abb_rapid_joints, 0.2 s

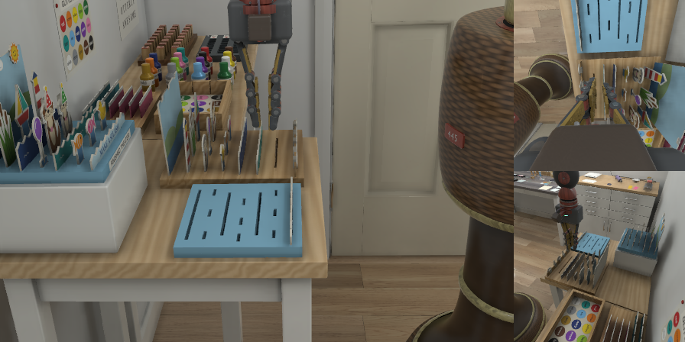R joints -2 17 33 97 1 33 -71, 559 25 903, 0 1 -100, 95 -31 -1, 13. Torso joints 250. Camera 808 943 1261, -22 -87 -43, -96 26 -4
MoveAbsJ [-2.2,17.3,32.7,97.0,1.4,32.8,-71.0], vmax, fine, tool0;
g_MoveTo 13.0;
Set_torso [250.0];

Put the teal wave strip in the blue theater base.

MoveAbsJ [1.9,17.9,33.3,96.9,0.5,31.8,-74.3], vmax, fine, tool0;
